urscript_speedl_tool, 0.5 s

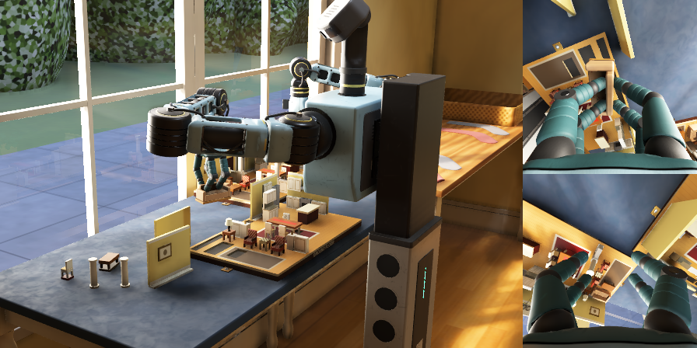R 124 471 2147, -1 100 0, -4 0 -100, 57, tips 19 -36 131, 19 37 131, -19 36 131, -19 -36 131. L -126 507 1724, -1 100 0, -61 -1 79, 5, tips 19 10 130, 19 -11 131, -19 -11 130, -19 10 130. Base. Camera 671, 0 27 96, 100 -1 0

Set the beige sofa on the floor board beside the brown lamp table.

speedl(in_tool([-0.001, 0.001, 0.000, 0.00, 0.00, 0.00]), a=5) # right
rq_move(125) # right
set_thumb([0.000, 0.000, 0.000]) # right
set_index([0.000, 0.000, 0.000]) # right
set_middle([0.000, 0.000, 0.000]) # right
set_ring([0.000, 0.000, 0.000]) # right
speedl(in_tool([0.025, -0.044, 0.162, 0.01, 0.00, -0.37]), a=5) # left
rq_move(255) # left
set_thumb([0.000, 0.000, 0.000]) # left
set_index([0.000, 0.000, 0.000]) # left
set_middle([0.000, 0.000, 0.000]) # left
set_ring([0.000, 0.000, 0.000]) # left
set_base([0.000, 0.000, 0.000])
